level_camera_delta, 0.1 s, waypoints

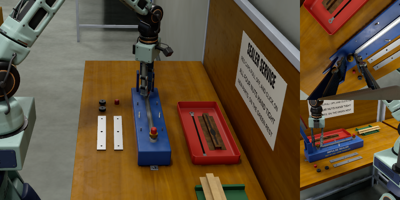R 17 704 1411, 0 100 7, -34 7 -94, 34. Base. Camera 806, 2 47 88, 100 -4 0

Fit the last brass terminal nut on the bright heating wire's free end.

R500501499500452497499 B500500500
